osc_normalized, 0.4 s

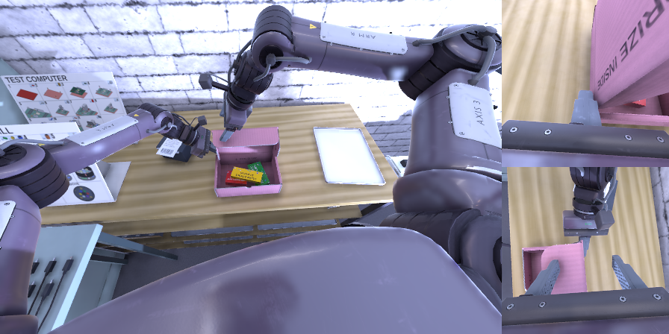R 533 -65 244, 33 35 -88, 94 -24 26, 80. L 572 -44 73, -18 -69 -70, -97 25 0, 0. Base. Head -18 56. Camera 125 -22 609, 53 -17 -83, -31 -95 0

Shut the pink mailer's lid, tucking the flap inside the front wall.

[-0.348, 0.085, -0.278, 0.000, 0.000, 0.000, -0.45, -0.002, -0.002, -0.001, 0.000, 0.000, 0.000, 1.00, 0.000, 0.000, 0.000, 0.000, 0.000]
